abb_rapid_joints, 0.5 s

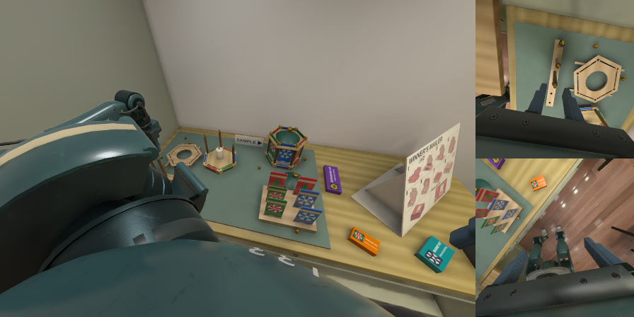R joints 120 41 -88 119 -60 97 -99, 329 -126 398, 0 0 -100, 0 -100 0, 110. L joints 112 128 -106 101 -104 94 -84, 152 632 175, -1 1 -100, 86 51 0, 32. Torso joints 482. Base. Head 48 44. Camera 84 61 594, 48 54 -69, 74 -67 0
T_ROB_R: MoveAbsJ [119.7,40.7,-88.4,119.4,-59.9,96.7,-99.1], vmax, fine, tool0;
T_ROB_R: g_MoveTo 110.0;
T_ROB_L: MoveAbsJ [111.9,127.7,-106.3,101.5,-103.7,94.1,-84.1], vmax, fine, tool0;
T_ROB_L: g_MoveTo 31.7;
Set_torso [482.1];
Set_base [0.0,0.0,0.0];
Set_head [48.0,43.9];

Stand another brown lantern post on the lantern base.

T_ROB_L: MoveAbsJ [114.2,128.2,-116.2,98.6,-106.1,85.8,-84.9], vmax, fine, tool0;
T_ROB_L: g_MoveTo 24.7;
